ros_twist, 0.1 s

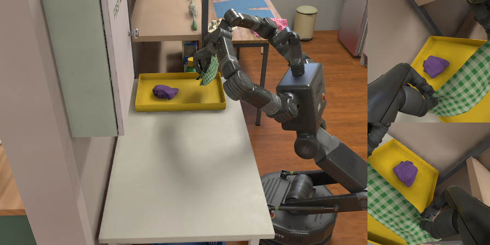R 557 -4 1075, 1 1 -100, 92 40 1, 2, tips 16 33 125, 23 50 126, 7 50 127, -12 47 122, -28 49 109. L 520 183 1075, 0 1 -100, -100 1 0, 0, tips 17 -34 125, 20 -50 125, 5 -48 125, -13 -47 122, -28 -49 110. Base. Camera -216 1783 1976, 38 -73 -57, -89 -46 -2

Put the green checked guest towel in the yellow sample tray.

right_twist: {linear: {x: 0.005, y: 0.017, z: -0.002}, angular: {x: -0.03, y: 0.01, z: 0.00}}
right_gripper: {position: 0.000}
right_thumb: {thumb_x: 0.000, thumb_y: 0.000, thumb_z: 0.000}
right_index: {index_x: 0.000, index_y: 0.000, index_z: 0.000}
right_middle: {middle_x: 0.000, middle_y: 0.000, middle_z: 0.000}
right_ring: {ring_x: 0.000, ring_y: 0.000, ring_z: 0.000}
right_little: {little_x: 0.000, little_y: 0.000, little_z: 0.000}
left_twist: {linear: {x: 0.004, y: 0.017, z: -0.005}, angular: {x: -0.03, y: 0.01, z: 0.00}}
left_gripper: {position: 0.000}
left_thumb: {thumb_x: 0.000, thumb_y: 0.000, thumb_z: 0.000}
left_index: {index_x: 0.000, index_y: 0.000, index_z: 0.000}
left_middle: {middle_x: 0.000, middle_y: 0.000, middle_z: 0.000}
left_ring: {ring_x: 0.000, ring_y: 0.000, ring_z: 0.000}
left_little: {little_x: 0.000, little_y: 0.000, little_z: 0.000}
cmd_vel: {linear: {x: 0.002, y: 0.005}, angular: {z: 0.01}}
